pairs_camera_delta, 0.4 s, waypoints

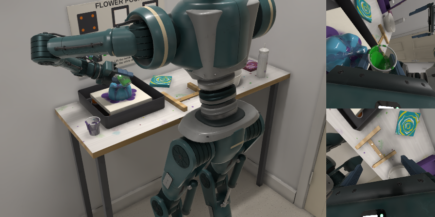R 107 -256 1486, -6 87 49, -19 -49 85, 110. L -153 -129 1443, 85 17 50, 52 -45 -73, 50. Base. Camera 758, -3 -86 -51

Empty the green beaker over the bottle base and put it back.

R: position x=+0 y=+0 z=+0 | L: position x=+1 y=+0 z=+0 rotation rx=-8.6 ry=+4.0 rz=-6.4 grip=-2
